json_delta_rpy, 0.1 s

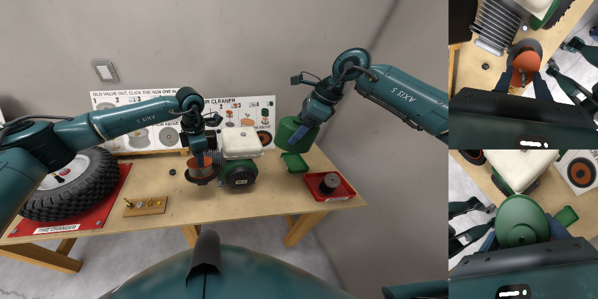R 484 -264 313, 13 27 -95, 89 -46 -1, 83. L 486 48 219, 1 0 -100, -96 -29 -1, 42. Base. Head -5 42. Camera 113 -8 592, 74 -7 -67, -9 -100 0

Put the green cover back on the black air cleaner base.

{"right": {"position": {"x": -0.2, "y": 0.3, "z": 1.5}, "rotation": {"roll": 0.0, "pitch": 0.0, "yaw": 0.6}, "grip": 0.65}, "left": {"position": {"x": 0.3, "y": -0.7, "z": 0.2}, "rotation": {"roll": -0.2, "pitch": 0.2, "yaw": 12.9}}}
